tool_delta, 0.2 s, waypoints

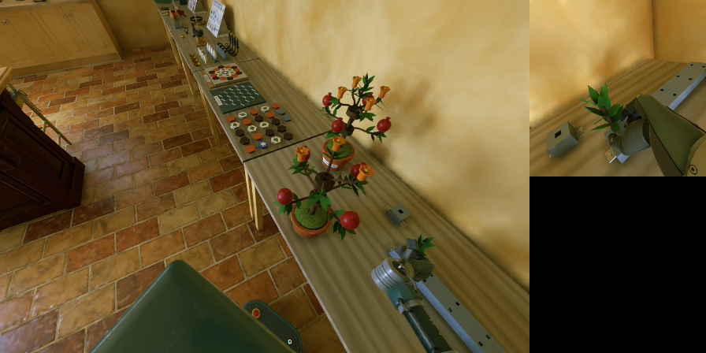R 513 700 205, 35 62 70, 89 1 -46, 8, tips 15 30 124, 15 63 125, 6 44 74, -10 40 66, -22 39 60. Base. Camera 1594, 0 79 61, 100 0 0

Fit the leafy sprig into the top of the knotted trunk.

R500500500500500500493t500505500i500496500m500500500r500500499l500500500 B500500500
